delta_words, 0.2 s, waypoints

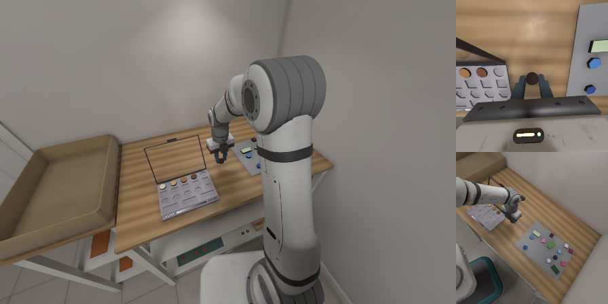R -32 537 522, 0 100 1, 89 0 46, 27. Base. Camera 1408, 0 69 73, 100 0 0

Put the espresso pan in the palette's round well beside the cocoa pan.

R left 47 down 6 near 21 tipnear 1 cw 3 close 4 B500500500
